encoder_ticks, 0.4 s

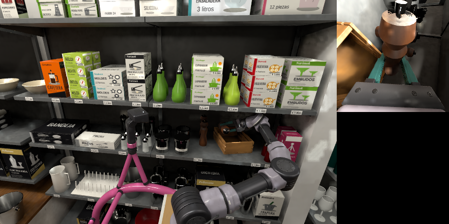R joints -20 83 100 75 -56 77 9, 426 581 154, -76 44 -48, -41 25 88, 41. Camera 213 -615 741, -13 92 -38, 99 14 0
1815,2989,3185,2899,1405,2924,2146,41

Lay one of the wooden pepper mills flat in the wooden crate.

1728,2971,3147,2698,1350,3060,1826,31
